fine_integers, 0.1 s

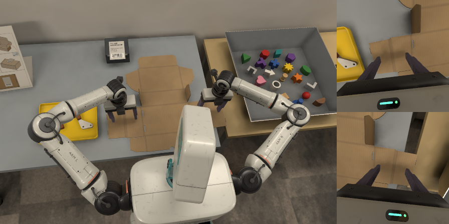R 441 -229 40, 0 6 -100, 0 -100 -6, 92. L 441 171 42, 1 -7 -100, 0 -100 7, 92. Base. Camera -154 149 1250, 44 -14 -89, -15 -99 8
44067,-22917,4040,-30768,49,-63,9249,44062,17098,4182,30706,43,162,9169,0,0,0

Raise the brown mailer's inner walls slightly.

43378,-26658,2842,-30963,49,-44,9249,43426,20920,2884,30947,47,7,9170,-5,-1,-3
